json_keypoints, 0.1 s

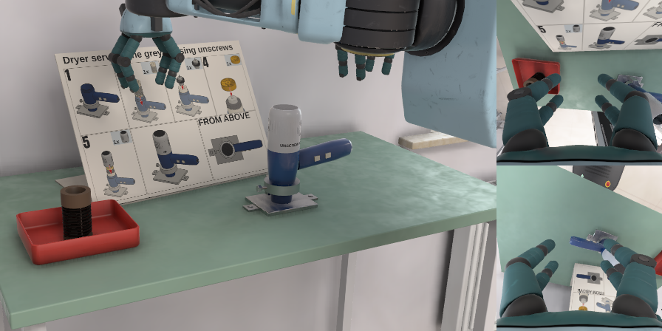R 414 -91 261, 1 1 -100, -24 97 1, 67, tips 19 -42 131, 19 42 131, -19 42 131, -19 -42 131. L 593 260 237, 0 0 -100, 0 -100 0, 51, tips 19 34 131, 19 -33 131, -19 -33 131, -19 33 131. Base. Camera -477 777 477, 78 -54 -32, -56 -83 3
{"right": {"points": [412.3, -92.3, 380.7, 424.3, -133.4, 260.4, 403.2, -48.5, 261.1], "thumb": [18.5, -41.6, 131.1], "index": [18.6, 42.1, 130.9], "middle": [-18.6, 41.7, 130.9], "ring": [-18.6, -42.0, 130.9]}, "left": {"points": [593.0, 259.6, 356.8, 592.7, 224.2, 236.8, 592.7, 295.0, 236.8], "thumb": [18.6, 33.5, 131.0], "index": [18.6, -33.4, 130.8], "middle": [-18.6, -33.3, 130.8], "ring": [-18.6, 33.4, 131.0]}, "base": [0.0, 0.0, 0.000]}

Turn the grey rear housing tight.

{"right": {"points": [411.1, -96.2, 381.6, 422.2, -138.1, 261.5, 401.1, -53.4, 261.7], "thumb": [18.5, -41.4, 131.1], "index": [18.6, 42.2, 130.9], "middle": [-18.6, 42.1, 130.8], "ring": [-18.6, -42.1, 130.9]}, "left": {"points": [593.4, 260.2, 356.5, 593.0, 224.9, 236.5, 592.9, 295.5, 236.5], "thumb": [18.9, 33.8, 131.1], "index": [18.6, -33.8, 130.9], "middle": [-18.6, -33.6, 130.9], "ring": [-18.6, 33.3, 131.1]}, "base": [-0.1, 0.0, 0.000]}
